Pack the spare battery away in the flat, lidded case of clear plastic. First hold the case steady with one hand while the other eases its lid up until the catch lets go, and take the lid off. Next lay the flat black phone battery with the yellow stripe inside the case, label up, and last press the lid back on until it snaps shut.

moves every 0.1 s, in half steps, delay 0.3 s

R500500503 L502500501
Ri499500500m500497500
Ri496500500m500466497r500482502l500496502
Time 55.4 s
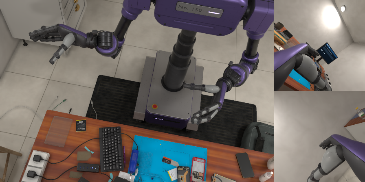C558 R398816507422512439438491578168t526482716i537682718m507683719r478684713l451681680e486913591 L599844448401497485485505599168t526518716i537318718m507317719r478316713l451319680e732918570

Ri493500499m501423474r501428488l503461511 L500502503
Ri491500499m503406433r503397448l510407492
Rm503432425r504413407l513394444
Rm503472447r504460420l509432421
Rr502493457l502481438
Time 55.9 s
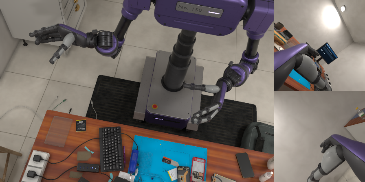C558 R398816507422512438437491577136t526481716i530682718m508604690r478610698l454634691e486913591 L599844448401497485485505599168t526518716i537318718m507317719r478316713l451319680e732918570

Rm501498489l500501476
Rm500500492r500500497l500503492
Rr500500498l501502495
Rl501501495 Li498500500m500517500r500506501
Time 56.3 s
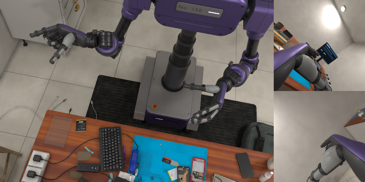C558 R398816507422512439438491578122t526481716i527682717m511576636r483570618l462567610e486913591 L599844448401497485485505599168t526518716i537318718m507317719r478316713l451319680e732918570

Li494500500m500560486r499540498l502522509
Li491500499m502595447r502599464l508574505
Li492500499m504583421r504602421l513608465
Lm503543435r504565415l510584421
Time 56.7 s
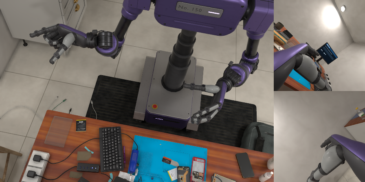C558 R398816507422512439438491578122t526481716i527682717m511576630r483570616l463568605e486913591 L599844448401497485485505599163t526518716i534318718m507341718r478329714l451324682e732918570

Ll505535423
Lm501503488r501501483l501503462
Lm500500492r501500496l500497491
R502502501t500502501i500494502 Lt500498501i500506502r501499492l500499496
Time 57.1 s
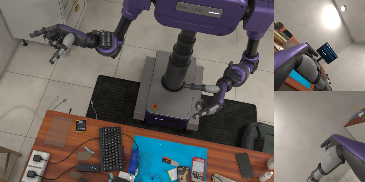C558 R398816507422511439438491578122t526481716i527682717m511576630r483570616l463568604e486913591 L599844448401497485485505599121t526519716i527318717m510424638r482431626l463434617e732918570

R505508493504496498500t500510501i500488502 L504504498501502496500t500490502i500517502m500499497
R509516480510492492500t500513502i500487502 L509508491500502490500t500487502i500518502
R514524466516488487500t500513501i500494500 L514512480500504483500t500487501i500512500
R517532455522484483500i500496500e488488462 L517516473499506477500i500510500
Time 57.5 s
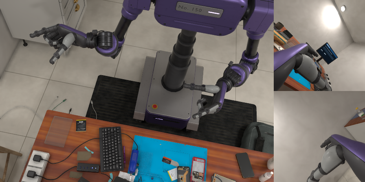C558 R398816506423513438437491577117t526483716i527676719m511576630r483570616l463568604e486913591 L599845448401498486485505599116t526517717i527326719m510424630r483430617l462431605e733918569

R517534451524482483500t500504500i500497500e482484460 L518518471498508474500i500511500
R519536452525482481500e483482454 L517518473500508473500i500511500
R519534452525480481500t500495498i500498500e492482445 L518516474500506473500t500497498i500511500
R519534449525480481500t500509502i500484502m500500497r500501497l500501498e522488427 L518516474500506473500t500490500i500509500
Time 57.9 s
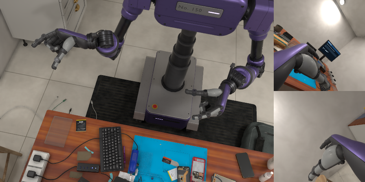C558 R402824497432531433428487568097t527499720i527667720m511576630r483570616l463568604e484911585 L602849442401513489490507599091t527501720i527344720m511424630r483430616l462432605e744912554

R517536448525480481500t500502500i500498500m500500499r500501500l500501500e534488417 L517518473500506473500t500489500i500504500
R518536447524480483500t500515501i500488501m500500497r500501497l500501497e530484419 L516518470498508474500t500489500i500503500
R517536448524482483500t501523500i501482500m500500494r500500495l501501496e519480425 L515518472498508474500t500490500
R517536448524482483500t500496499i500507499m500500502r500500501l501499501e516476428 L516518474500506473500t500489500
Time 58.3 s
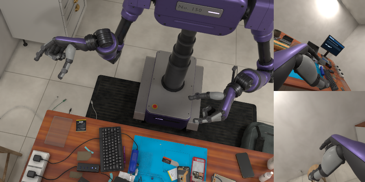C558 R407833485448552433417486553088t527502719i527656721m511577628r483571614l463569603e487908572 L606854436406532494496508600078t527494718i527355720m511424630r483430616l462432605e756903537

R517540451524482483500l500499502 L516516474500506473500t500495500i500507500m500500499r500499499l501500499
R516548453523482482500m500500505 L516518474500508473500t500501500i499500500m500501500r500499500l501500500
R513560453520484485500l500500501 L515518472498506474500t500498500i500502500m500501500l501500500
R514574456516486487500e490498503 L514518473498506474500t500497500i500496500m500500501
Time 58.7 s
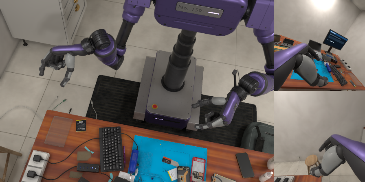C558 R412843473465571438408488538088t527505719i527660720m511576629r483570614l463568603e490904558 L610859430413550499503508600065t527482718i527358720m511424630r483430616l463432605e763892522

R513584465511490491500e496510524 L514518473500506473500
R508592471510492492500e516520529 L513516475501506474500
R510598473507492493500e528522527 L514518473500506476500
R511598474506494495500e526522528 L515518472498506474500
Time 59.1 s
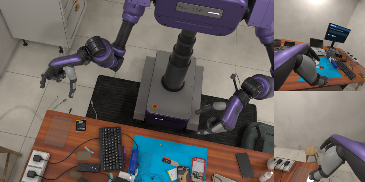C558 R416859464478582447404493528096t527499718i527665719m511576630r483571615l463568604e489903557 L614865424425566503509506599064t527481718i526357720m511424630r483429616l463431605e765881510

R510600475506494495500e525520527 L514518473498506474500
R507598476506494495500e524516522 L511516474498506474500
R508586481506494495500e518512515 L511518478499504477500
R508566486503496495500e498506516 L508514481498504482500
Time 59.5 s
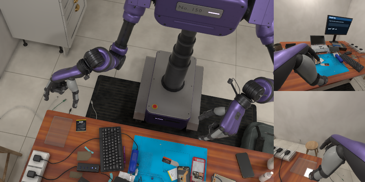C558 R418881457486586452403496522096t527499718i527665719m511576630r483571615l463568604e494908564 L618870418439579507515504599064t527480718i526356720m511424630r483429616l463431605e764873499

R504546491502498497500e480500518 L508510489498502489500
R502532497501498498500e472496515 L503504495499502492500
R503518500e481496506 L503504500
hold
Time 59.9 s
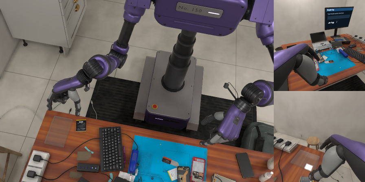C558 R420896453490589455402499519096t527499718i527665719m511576630r483571615l463568604e494910569 L620873413450586509519501598064t527480718i526356720m511424630r483429616l463431605e761867492

hold
hold
hold
hold
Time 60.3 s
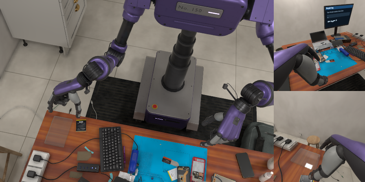C558 R420898453491589455402499518096t527499718i527665719m511576630r483571615l463568604e492910571 L621874413452587509519501598064t527480718i526356720m511424630r483429616l463431605e760867491

hold
R499502504
hold
hold
hold
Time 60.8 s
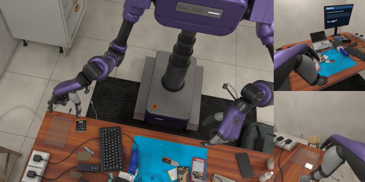C558 R420898453491589455402499518096t527499718i527665719m511576630r483571615l463568604e492910572 L621874413452587509519501598064t527480718i526356720m511424630r483429616l463431605e760867491

R489510480t500501500i500499500
R477520459t500512501i500488501m500500498r500500498l501500498
R471528450t500503500i500497500m500499500r499500500l501500500
R470526452t500514501i500486501m500500498r500500498l501500499
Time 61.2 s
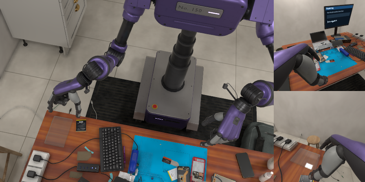C558 R419899452491589455402499518096t527499718i527665719m511576630r483571615l463568604e492910571 L621874413452587509519501598064t527480718i526356720m511424630r483429616l463431605e760867491

R471526458t500496499i500504499m500500501r500500501l500500501
R475530463499502502500l500500501e488484475
R485544477
R492552490
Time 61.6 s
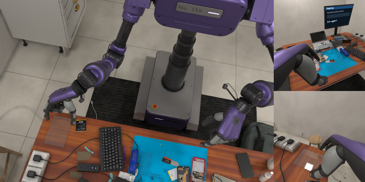C558 R413905441492590456402500518079t527509718i527654720m511576629r483571614l463568603e490907564 L621874413452587508519501598064t527480718i526356720m511424630r483429616l463431605e760867491

R498544499
R500528503
R502520504
R503514502499500502500
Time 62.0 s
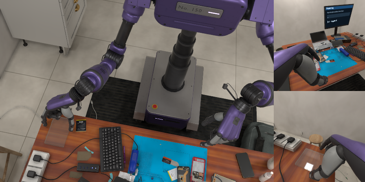C558 R410915437492590457402500518090t527502717i527661719m511576630r483571615l463568604e491907565 L621874413452587509519501598064t527480718i526356720m511424630r483429616l463431605e760867491

R502512501t499500500
hold
hold
R502508501t498506500i499494500
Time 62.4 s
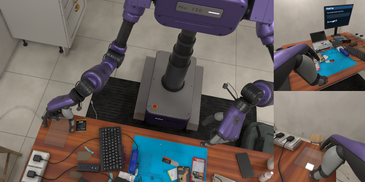C558 R411917437492589455402500518090t528502717i527661719m511576630r483571615l463568604e492908567 L621874413452587508519501598064t527480718i526356720m511424630r483429616l463431605e760867491

R502504501t499507500i500493500
hold
Rt499507500i500493500
Rt499507500i500493500
Rt499507500i500493500
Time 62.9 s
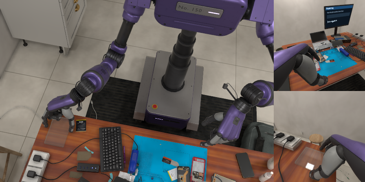C558 R411917437492589456402500518084t528506717i527655719m511576630r483571615l463568604e492908566 L621874413452587509519501598064t527480718i526356720m511424630r483429616l463431605e760867491

Rt499507500i500493500
Rt499506501
Rt499516500i500486500m500500496r500500496l501501497
Rt499525500i501477500m500499494r500500495l501501495
R499504502t500528499i502474499r500500495
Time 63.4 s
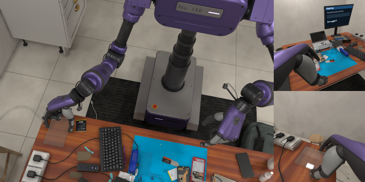C558 R411917437492589456402500518077t528509717i527649719m511576630r483571615l463568604e492908566 L621874413452587509519501598064t527480718i526356720m511424630r483429616l463431605e760867491

R499500502t500529499i502473499m500500494r500500495l501501496
R500494500i502474498m501500494r500501495l501501496
R500486500m501500495r499501495l501501496
R500480503m500500495r499501495l500501496
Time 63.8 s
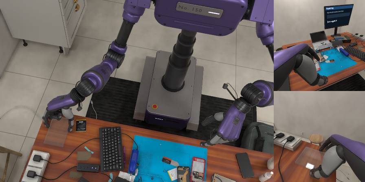C558 R411916437491589456402500518074t528511718i527647720m511576623r483571610l463570599e492908566 L621874413452587509519501598064t527480718i526356720m511424630r483429616l463431605e760867491

R500478500t500522497i501480497m500500495r499501495l500501496
R502470501t500523497i501479497m500500495r500501495l500501496e486486478
R500478503i501478497m500501495r500501496l500501496
R500492503t501523497r500502497l500501497
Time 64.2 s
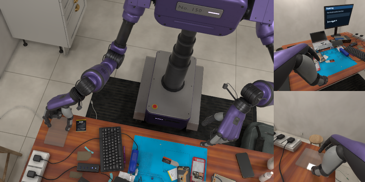C558 R410912437491589456402499518056t527524718i527635719m511576616r483571603l462571593e491907564 L620874413452587509519501598064t527480718i526356720m511424630r483429616l463431605e760867491

Rm500502497r499502498l500501498
hold
Rm500502499r499503499
hold
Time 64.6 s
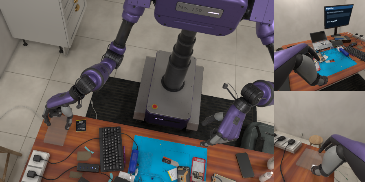C558 R411909437491589456402499518056t527525718i527636719m511577611r483573599l461573589e490906563 L620874413452587508519501598064t527480718i526356720m511424630r483429616l463431605e760867491

hold
hold
R507476500500498500500t501527496i502473495
R517448500500494500500t502532495i503469494
R531426497499490502500i503468494m500500501l501500501
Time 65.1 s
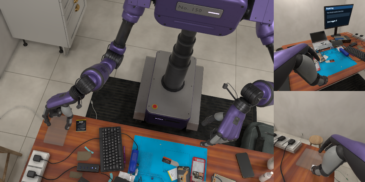C558 R411909437491589456402499518057t527525718i527636719m511579610r482576598l461573589e490906564 L621874413452587508519501598064t527480718i526356720m511424630r483429616l463431605e760867491

R546424493500486500500t502533495r500499500
R564448489501478498500t502534494i504467493e497490480
R582474484500470497500t502535494i504466493e501500498
R592492484498468499500e511508508
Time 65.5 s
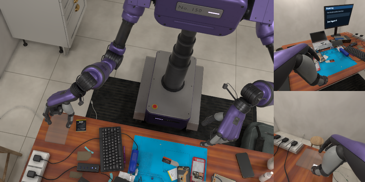C558 R416898436493589455401498513057t527525718i526636719m511579610r482576598l461573589e489904560 L621874413452587509519501598064t527480718i526356720m511424630r483429616l463431605e760867491

R594496485498468499500t502537494i503464493m500500499r500501499l501500500e516510509
R596500485500468497500e515508506
R598502483500468497500e515506503
R596502482500466497500
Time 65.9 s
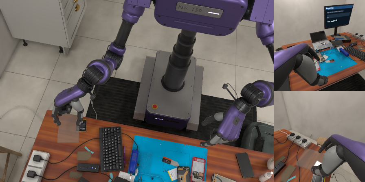C558 R434892433502589454400498493057t527525718i527636719m511579611r482575599l461573590e491906562 L620874413452587509519501598064t527480718i526356720m511424630r483429616l463431605e760867491

R596500482498466496500e497502505
R595498484498468496500e489498505
R594500485498468496500e490496500
R598500483498466496500e485494497
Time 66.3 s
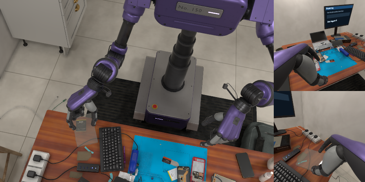C558 R456892429513589456405498469056t527525718i527635720m511579610r482575599l461573589e492908565 L621874413452587509519501598064t527480718i526356720m511424630r483429616l463431605e760867491

R598500483498466496500e490494493
R595498484498468496500e502496487
R596498482498468496500 L500500503
R598500483500468497500
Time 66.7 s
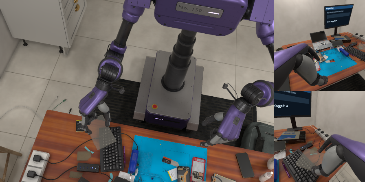C558 R477892426522589460415498448056t527525718i527635720m511579610r482575598l461573589e490907567 L621874413452587509519501598064t527480718i526356720m511424630r483429616l463431605e760867491

R596500482500468497500
R596500482498466496500
R597500480498468496500
R599498481498468496500
